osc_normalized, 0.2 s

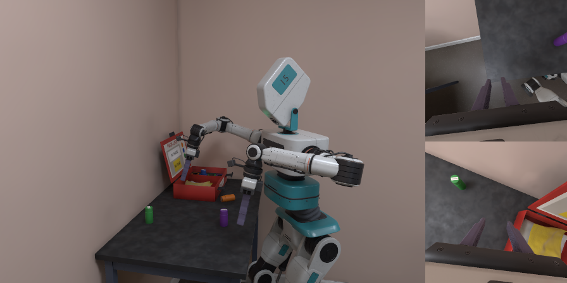R 509 -297 173, 28 -9 -96, -27 -96 1, 63. L 417 285 172, 20 -2 -98, -50 -86 -9, 29. Base. Camera 836 1263 669, -29 -94 -19, -95 30 0

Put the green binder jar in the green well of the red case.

[0.277, 0.268, -0.016, -0.007, -0.014, 0.058, 0.02, 0.000, 0.000, 0.000, 0.000, 0.000, 0.000, 0.55, 0.000, 0.000, 0.000]
